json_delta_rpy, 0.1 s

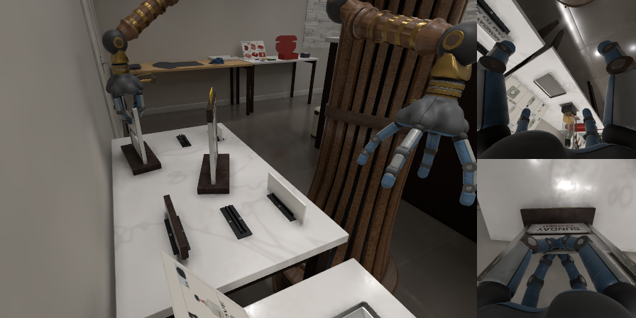R 562 -726 180, -1 1 -100, 90 44 0, 5, tips 0 -11 178, 11 -1 177, -2 13 177, -12 2 178. L 390 206 209, 25 -3 -97, -94 22 -25, 195, tips 0 110 179, 110 0 179, 0 -110 179, -110 0 179. Base. Camera 1022 234 519, -67 -58 -47, -65 76 0

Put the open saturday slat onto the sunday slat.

{"right": {"position": {"x": 0.0, "y": 0.1, "z": -7.2}, "grip": 0.00, "index": {"index_x": 0.0, "index_y": 1.1, "index_z": 0.0}, "ring": {"ring_x": 0.9, "ring_y": -1.2, "ring_z": -0.9}}}
